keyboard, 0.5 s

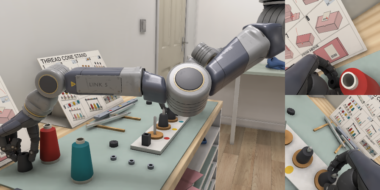R 110 308 980, 2 100 0, -98 2 20, 25, tips 15 25 125, 24 65 125, 6 65 125, -10 43 56, -22 42 51. L -308 329 638, 0 100 -1, 98 -1 -20, 25, tips 15 -25 125, 24 -65 126, 6 -66 126, -10 -40 66, -21 -39 59. Base. Camera 372, 0 25 97, 100 0 0

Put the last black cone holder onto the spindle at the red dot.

R> z10 thumb 0 -5 0 index 0 6 0 middle 0 6 0 ring 0 -2 4 little -1 0 2 L> x17 thumb 1 -8 -3 index -1 5 -1 middle 1 4 -2 ring 0 0 -4 little 2 0 -3
